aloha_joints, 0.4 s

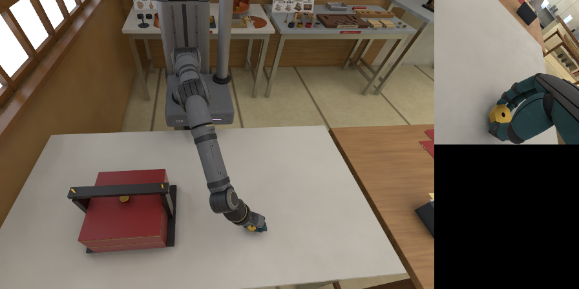R joints -3 74 14 51 31 45 -90, 603 193 17, 0 0 -100, 27 96 0, 22, tips 12 21 104, 20 56 106, 5 56 105. Torso joints 593. Base. Camera 840 23 754, -63 9 -77, 10 99 4
[-0.049, 1.297, 0.241, 0.899, 0.537, 0.782, -1.565, 0.28, 0.012, 0.021, 0.104, 0.020, 0.056, 0.106, 0.005, 0.056, 0.105, 0.593, 0.000, 0.000, 0.000]

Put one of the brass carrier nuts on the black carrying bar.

[0.002, 1.142, 0.250, 1.007, 0.519, 0.861, -1.578, 0.09, 0.014, 0.038, 0.100, 0.019, 0.045, 0.103, 0.005, 0.048, 0.102, 0.593, 0.000, 0.000, 0.000]
